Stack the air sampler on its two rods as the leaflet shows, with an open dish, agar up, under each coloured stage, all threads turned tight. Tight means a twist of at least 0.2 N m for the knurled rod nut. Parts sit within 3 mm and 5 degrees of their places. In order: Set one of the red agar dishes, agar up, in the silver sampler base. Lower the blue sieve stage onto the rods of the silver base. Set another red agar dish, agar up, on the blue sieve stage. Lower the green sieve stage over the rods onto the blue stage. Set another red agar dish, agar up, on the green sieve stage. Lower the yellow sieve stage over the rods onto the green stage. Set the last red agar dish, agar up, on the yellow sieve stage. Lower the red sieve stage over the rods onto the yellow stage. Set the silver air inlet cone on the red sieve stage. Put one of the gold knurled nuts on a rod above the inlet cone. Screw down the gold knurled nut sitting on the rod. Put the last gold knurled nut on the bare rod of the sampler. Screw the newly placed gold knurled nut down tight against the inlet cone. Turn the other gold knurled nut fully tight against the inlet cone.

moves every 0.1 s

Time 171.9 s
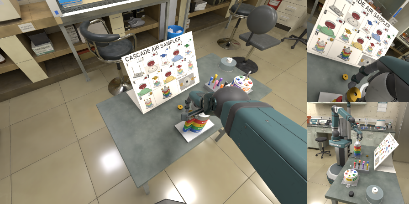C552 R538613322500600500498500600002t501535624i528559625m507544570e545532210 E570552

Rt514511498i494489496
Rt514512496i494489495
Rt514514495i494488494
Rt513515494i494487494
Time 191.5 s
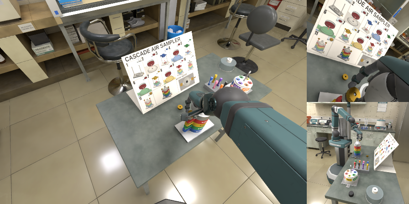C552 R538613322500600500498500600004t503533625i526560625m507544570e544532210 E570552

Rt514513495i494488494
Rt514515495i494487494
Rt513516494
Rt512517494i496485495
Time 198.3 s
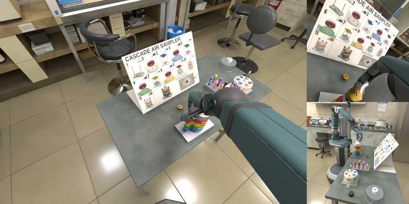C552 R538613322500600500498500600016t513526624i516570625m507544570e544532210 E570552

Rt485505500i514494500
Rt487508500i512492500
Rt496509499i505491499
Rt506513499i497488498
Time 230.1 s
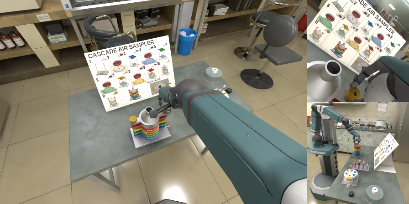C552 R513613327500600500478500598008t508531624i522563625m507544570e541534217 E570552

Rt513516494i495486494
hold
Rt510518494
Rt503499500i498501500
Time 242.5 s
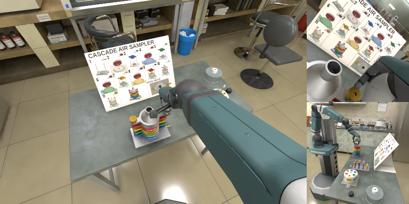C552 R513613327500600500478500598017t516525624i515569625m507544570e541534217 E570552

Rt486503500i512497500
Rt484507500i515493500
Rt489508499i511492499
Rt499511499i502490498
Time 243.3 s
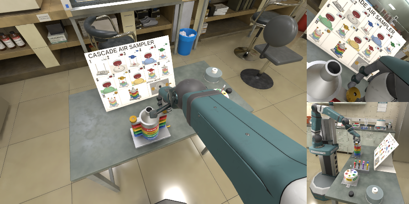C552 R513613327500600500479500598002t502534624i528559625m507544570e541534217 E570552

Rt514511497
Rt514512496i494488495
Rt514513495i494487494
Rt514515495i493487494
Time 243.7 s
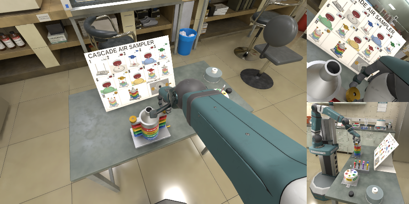C552 R513613327500600500478500598008t508530624i523562625m507544570e541534217 E570552

Rt513516494i494486494
R500500499i496485494
Rt510518494i499484495
Rt503499500i498501500
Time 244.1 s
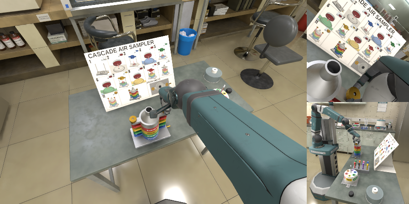C552 R513613327500600500478500598010t516529624i516564625m507544570e541534217 E570552

Rt502496500i499504500
Rt500495500i499505500
Rt496497500i504503500
Rt488501500i510499500
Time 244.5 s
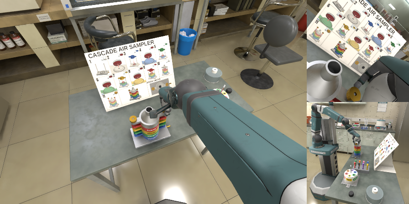C552 R513613327500600500478500598017t514524624i517569625m507544570e541534217 E570552

Rt484506500i515494500
Rt486508500i513492500
Rt495509499i505491499
Rt505513499i497488497
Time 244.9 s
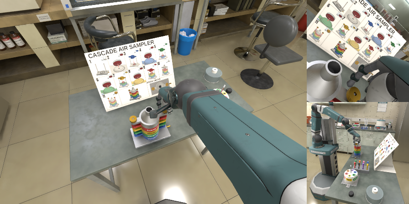C552 R513613327500600500479500598004t500533624i531560625m507544570e541534217 E570552

Rt512516498i492485495
Rt514510499i493488496
Ri493489496
Rt514510498
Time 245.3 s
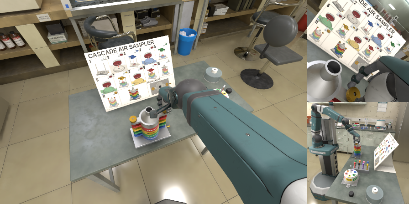C552 R513613327500600500478500598004t504533625i528559625m507544570e541534217 E570552

Rt513512497i493488495
Rt513513495i493488494
Rt513514495i493487494
Rt513516494
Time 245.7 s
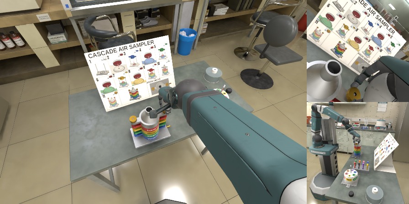C552 R513613327500600500478500598009t510530625i520563625m507544570e541534217 E570552

Ri496485494
Rt509518494
Rt503500499i497501500
Rt501497499i499503500
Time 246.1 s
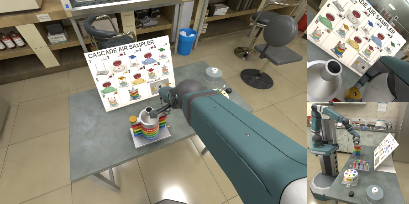C552 R513613327500600500478500598012t516528624i515566625m507544570e541534217 E570552

Rt501495499i499505500
Rt498497500i501503500
Rt492499500i508501500
Rt486504500i514496500
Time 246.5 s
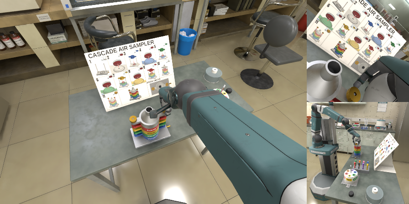C552 R513613327500600500478500598017t511525624i520569625m507544570e541534217 E570552

Rt485508500i515493500
Rt491509500i509492499
Rt501511500i500489498
Rt509514498i493485496
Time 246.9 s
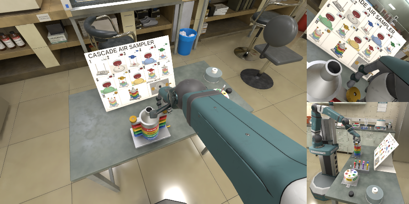C552 R513613327500600500479500598002t501534624i530558624m507544570e541534217 E570552

Rt512515497i492485495
Rt513510499i493489496
Rt514510499
Rt514510497i493489495
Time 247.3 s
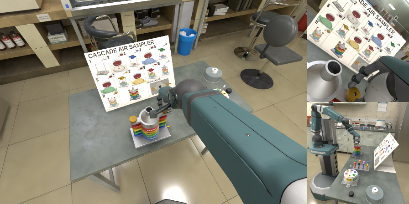C552 R513613327500600500478500598004t503533625i527560625m507544570e541534217 E570552

Rt514512496
Rt514514495i494487494
Rt513515495i494486494
Rt513516494
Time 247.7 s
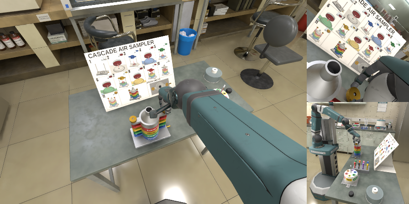C552 R513613327500600500478500598009t511530624i520563625m507544570e541534217 E570552

Rt511517494i496484494
Rt509518494i499484495
Rt502499500i498502500
Rt501496500i500505500
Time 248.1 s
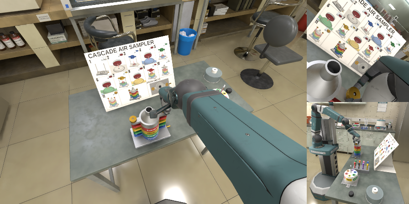C552 R513613327500600500478500598012t516528624i515566625m507544570e541534217 E570552

Rt499495500
Rt494497500i505502500
Rt487501500i511498500
Rt484506500i515494500
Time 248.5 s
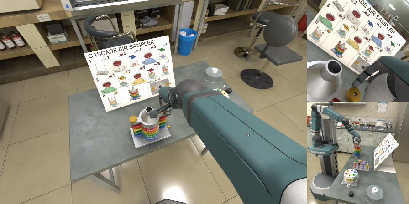C552 R513613327500600500478500598017t510525625i520568625m507544570e541534217 E570552

Rt488509499i512492499
Rt497510499i504491499
Rt506514499i495487497
Rt512516498i492485495
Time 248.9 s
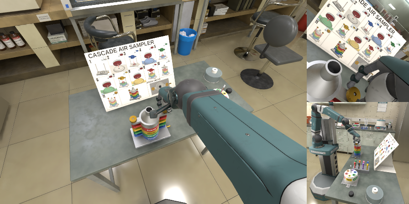C552 R513613327500600500479500598002t501535624i530558624m507544570e541534217 E570552

Rt514510499i493489496
hold
Rt514510498i493489496
R500501500t513512497i493488495
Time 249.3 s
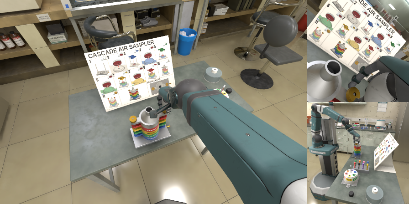C552 R513613327500600500478500598005t505532625i526560625m507544570e541534217 E570552

Rt513513495i493488494
Rt513515494i494487494
Rt513516494i495486494
hold
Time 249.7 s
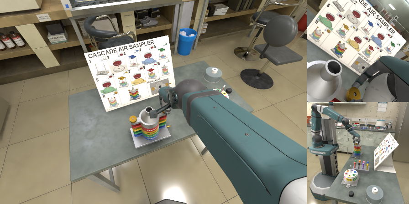C552 R513613327500600500478500598010t513529624i518564625m507544570e541534217 E570552

Ri499484495
Rt503500499i498501500
Rt502497499i499504500
Rt501496500i499505500
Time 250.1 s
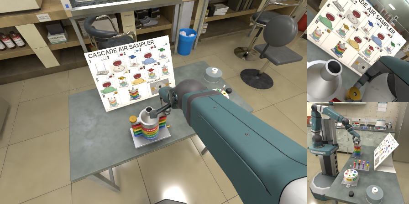C552 R513613327500600500478500598014t516527624i515567625m507544570e541534217 E570552

Rt497497500i502503500
Rt490500500i509500500
Rt485504500i514495500
Rt485507500i514492500
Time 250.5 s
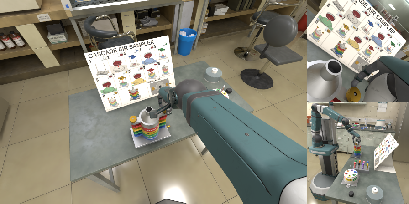C552 R513613327500600500479500598015t507526624i524568625m507544570e541534217 E570552

Rt492509500i507492499
Rt502512499i498489498
Rt511515498i492485496
Rt513515497i492485495
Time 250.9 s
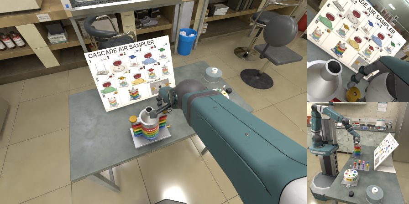C552 R513613327500600500479500598001t501536624i529558625m507544570e541534218 E570552

Rt514509499i494489496
Rt514510498i494489495
Rt514511498i493489495
Rt514512496i493488494
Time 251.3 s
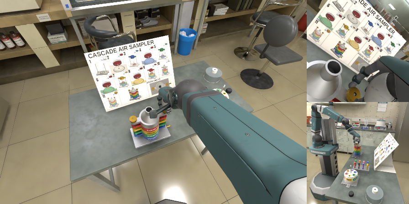C552 R513613327500600500478500598006t505532625i525561625m507544570e541534217 E570552

Rt514514495i494487494
Rt514515494i495486494
Rt512517494i496485494
Rt511518494
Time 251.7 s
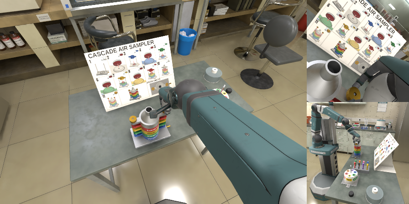C552 R513613327500600500478500598010t513529624i517564625m507544570e541534217 E570552

Ri500484495
Rt502498499i498503500
Rt501495499i499505500
Rt499496500
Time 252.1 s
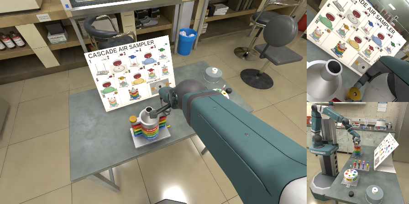C552 R513613327500600500478500598015t516526624i515568625m507544570e541534218 E570552

Rt493498500i506502500
Rt486502500i512498500
Rt484507500i515493500
Rt489509500i511492500
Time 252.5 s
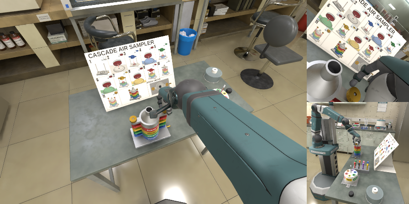C552 R513613327500600500479500598011t501528624i529565625m507544570e541534217 E570552

Rt499511500i502490499
Rt508514499i494486497
Rt513515498i492484495
Rt514510499i493489496
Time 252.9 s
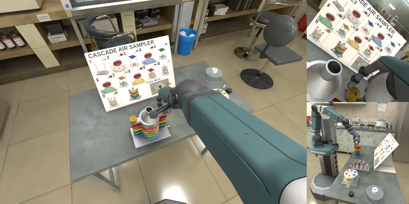C552 R513613327500600500479500598001t501535624i529558625m507544570e541534218 E570552

Rt514510498i494489495
Rt514510498i493489495
Rt514512496i494488494
Rt514513495i494487494
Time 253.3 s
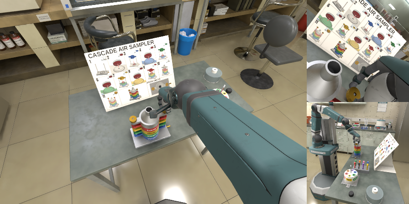C552 R513613327500600500478500598007t506531625i524562625m507544570e541534217 E570552

Rt513515494i494486494
Rt513516494
Ri496485494
Rt509518494
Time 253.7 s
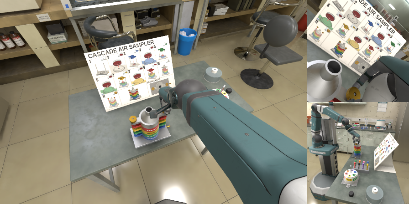C552 R513613327500600500478500598010t515529624i516564625m507544570e541534217 E570552

Rt503499500i498502500
Rt501496500i499504500
Rt500496500i499505500
Rt496497500i504503500
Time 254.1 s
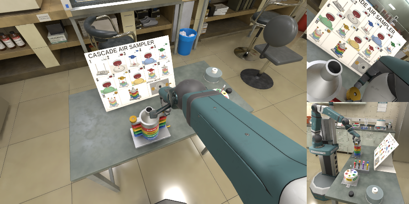C552 R513613327500600500478500598016t516525624i515569625m507544570e541534218 E570552

Rt489501500i510499500
Rt484505500i515495500
Rt485508500i513492500
Rt494509499i505491499
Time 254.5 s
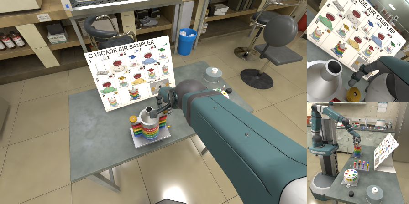C552 R513613327500600500479500598009t499530625i531563625m507544570e541534217 E570552

Rt505513498i497488497
Rt512516497i492485495
Rt515510499i493488496
hold
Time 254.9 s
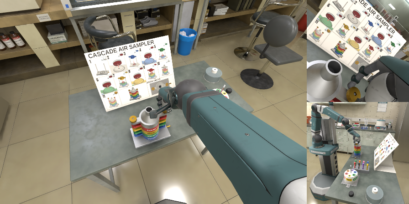C552 R513613327500600500479500598002t502534624i528559625m507544570e541534217 E570552

Rt514510498
Rt513512497i493488495
Rt514513495i493488494
Rt514514495i493487494
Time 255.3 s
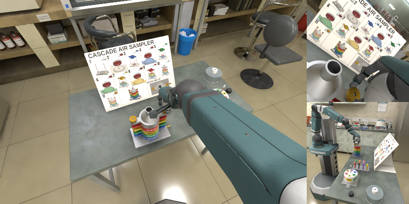C552 R513613327500600500478500598007t506531625i524562625m507544570e541534217 E570552

Rt513516494i494486494
Rt512517494
hold
Rt504500499i498501500
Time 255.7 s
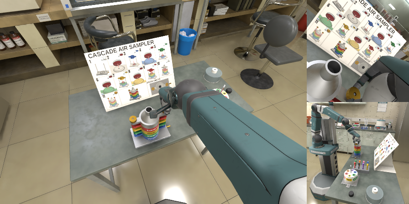C552 R513613327500600500478500598010t515529624i516564625m507544570e541534217 E570552

Rt502497499i499503500
Rt502496500i499505500
Rt498497500i501503500
Rt491499500i507501500
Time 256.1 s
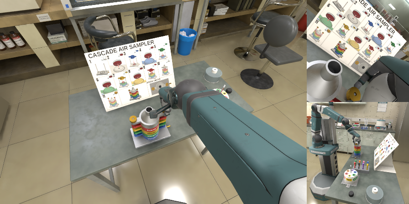C552 R513613327500600500478500598017t515525624i516569625m507544570e541534217 E570552

Rt485503500i513496500
Rt485507500i515493500
Rt491509500i509492500
Rt501512499i500490498
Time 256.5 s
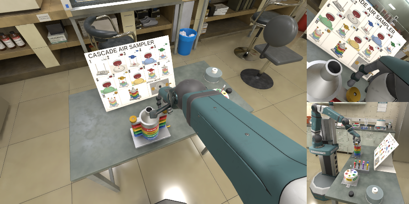C552 R513613327500600500479500598006t499532624i531562625m507544570e541534217 E570552

Rt509515498i493486496
Rt512515498i492485495
R500500500t514510499i494489496
Ri494489496
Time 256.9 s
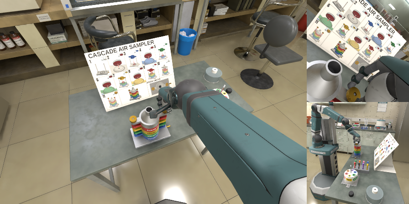C552 R513613327500600500478500598003t502534624i528559625m507544570e541534217 E570552

Rt515511497i494489495
Rt514512496i493488494
Rt514514495
Rt513515494i494486494
